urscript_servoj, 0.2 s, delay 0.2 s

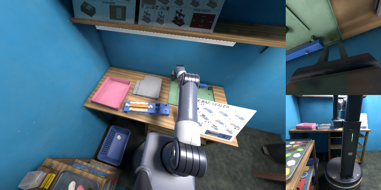R joints -2 86 27 -6 41 13, 818 7 844, 44 -6 -90, 14 99 0, 33. Torso joints 591. Base. Head 14 56. Camera 11 171 1605, 54 14 -83, 24 -97 0
servoj([-0.0300, 1.4976, 0.4696, -0.1060, 0.7229, 0.2340])
rq_move(178)
set_torso([0.591])
set_base([0.000, 0.000, 0.0000])
set_head([0.2454, 0.9769])

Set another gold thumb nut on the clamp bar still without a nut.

servoj([-0.0332, 1.4866, 0.5274, -0.1149, 0.6776, 0.2466])
rq_move(185)
